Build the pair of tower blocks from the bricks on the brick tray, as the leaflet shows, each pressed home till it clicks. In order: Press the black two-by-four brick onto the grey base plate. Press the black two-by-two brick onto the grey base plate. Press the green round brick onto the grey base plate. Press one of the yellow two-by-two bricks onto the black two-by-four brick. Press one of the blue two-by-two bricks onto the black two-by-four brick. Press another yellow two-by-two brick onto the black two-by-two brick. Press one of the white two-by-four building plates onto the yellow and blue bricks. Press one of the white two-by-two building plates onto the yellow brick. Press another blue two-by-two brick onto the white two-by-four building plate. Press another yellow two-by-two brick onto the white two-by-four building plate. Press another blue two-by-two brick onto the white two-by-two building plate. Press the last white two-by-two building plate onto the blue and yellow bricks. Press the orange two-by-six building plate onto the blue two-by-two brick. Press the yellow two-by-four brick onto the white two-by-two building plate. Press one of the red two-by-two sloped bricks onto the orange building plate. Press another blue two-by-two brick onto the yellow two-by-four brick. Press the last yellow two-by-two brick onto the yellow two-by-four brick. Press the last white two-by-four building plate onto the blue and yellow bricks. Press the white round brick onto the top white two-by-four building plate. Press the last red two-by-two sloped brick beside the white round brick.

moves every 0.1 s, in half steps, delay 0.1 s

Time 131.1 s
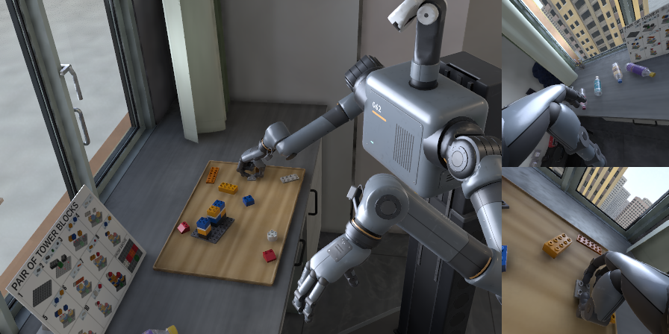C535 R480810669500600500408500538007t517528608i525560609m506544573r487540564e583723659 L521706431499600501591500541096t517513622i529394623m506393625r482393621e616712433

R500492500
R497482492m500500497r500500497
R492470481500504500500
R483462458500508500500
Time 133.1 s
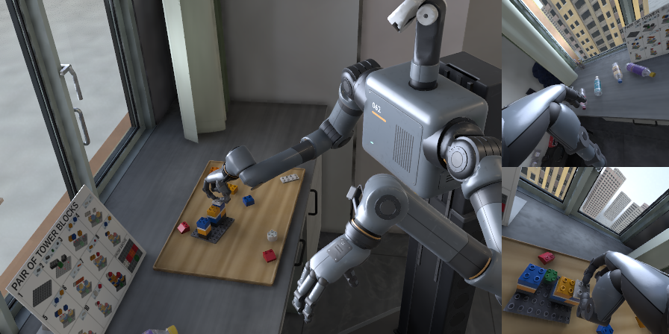C535 R454789611500600500427500568007t517528608i525560609m506544567r487541560e552745636 L521706431499600501591500541096t517513622i529394623m506393625r482393621e616712433

hold
R500502503500504500500
R497504507499508498500
R499506508
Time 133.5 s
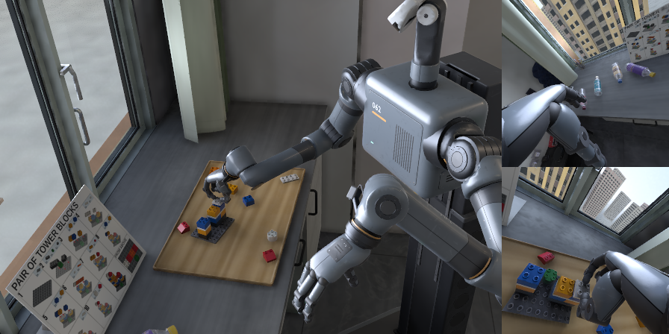C535 R453790611500600500428500570007t516528608i525560609m506544567r487541560e551745635 L521706431499600501591500541096t517513622i529394623m506393625r482393621e616712433

R499508508
R497508507
R497506507
R500504503
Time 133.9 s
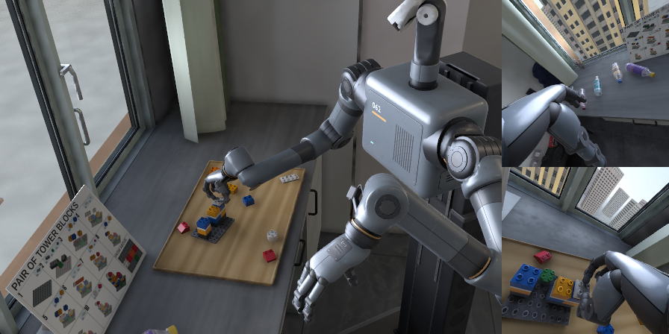C535 R453791613501600500429501571007t516528608i525560609m506544567r487541560e551745635 L521706431499600501591500541096t517513622i529394623m506393625r482393621e616712433

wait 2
R501500502
R500494500
R501492494
R500492490
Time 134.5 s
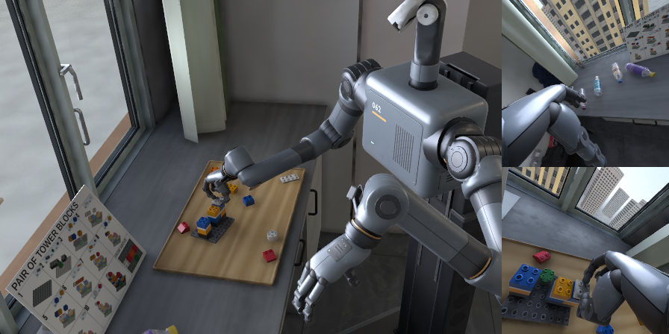C535 R453790613501600500429501571007t516528608i525560609m506544567r487541560e551745635 L521706431499600501591500541096t517513622i529394623m506393625r482393621e616712433

R500500493502500499500
R498504501
R497508507
R499508508
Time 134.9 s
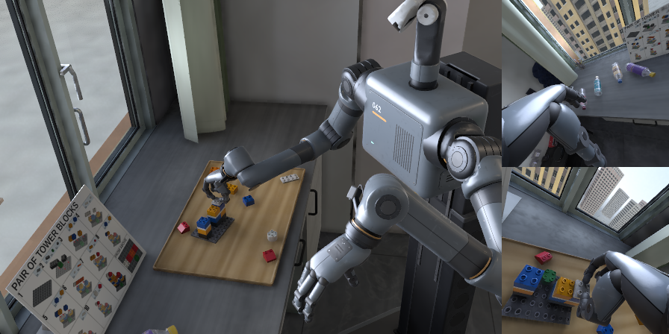C535 R453790612502600500429501571007t516528608i525560609m506544567r487541560e551745635 L521706431499600501591500541096t517513622i529394623m506393625r482393621e616712433

hold
hold
hold
R500498500
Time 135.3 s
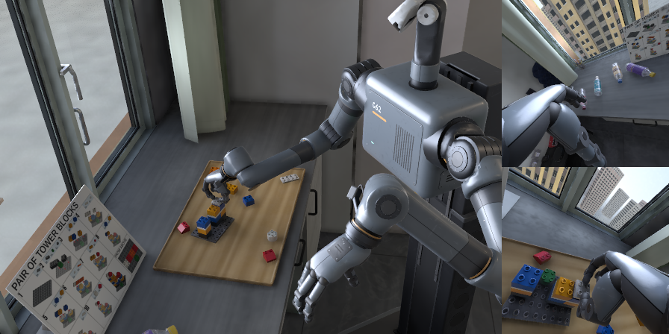C535 R453791613502600500429501571007t516528608i525560609m506544567r487541560e551745635 L521706431499600501591500541096t517513622i529394623m506393625r482393621e616712433

R500494500e499496508
R503492498
R507494495500500503500
R503500498
